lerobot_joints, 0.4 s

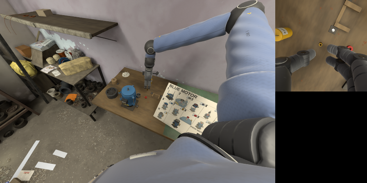R joints 109 49 -126 112 -66 3 -4, 693 -330 77, 0 0 -100, -90 43 0, 24, tips 0 -24 176, 15 23 178, -15 22 178. Torso joints 751. Base. Head -20 49. Camera 130 -34 713, 61 -22 -76, -34 -94 0
{"j1.pos": 108.7, "j2.pos": 48.7, "j3.pos": -125.7, "j4.pos": 112.4, "j5.pos": -65.8, "j6.pos": 2.8, "j7.pos": -4.1, "grip.pos": 16, "thumb_x.pos": 0.0, "thumb_y.pos": -24.2, "thumb_z.pos": 176.4, "index_x.pos": 15.2, "index_y.pos": 22.6, "index_z.pos": 178.0, "middle_x.pos": -15.2, "middle_y.pos": 22.3, "middle_z.pos": 177.6, "t1.pos": 750.7, "forward.pos": 0.0, "left.pos": 0.0, "turn_left.pos": 0.0, "pan.pos": -19.7, "tilt.pos": 49.0}

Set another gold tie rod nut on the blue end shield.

{"j1.pos": 107.2, "j2.pos": 48.4, "j3.pos": -125.7, "j4.pos": 111.6, "j5.pos": -65.0, "j6.pos": 2.0, "j7.pos": -4.1, "grip.pos": 16, "thumb_x.pos": 0.0, "thumb_y.pos": -24.4, "thumb_z.pos": 176.4, "index_x.pos": 15.2, "index_y.pos": 22.7, "index_z.pos": 177.9, "middle_x.pos": -15.2, "middle_y.pos": 22.4, "middle_z.pos": 177.6, "t1.pos": 750.6, "forward.pos": 0.0, "left.pos": 0.0, "turn_left.pos": 0.0, "pan.pos": -19.7, "tilt.pos": 48.9}
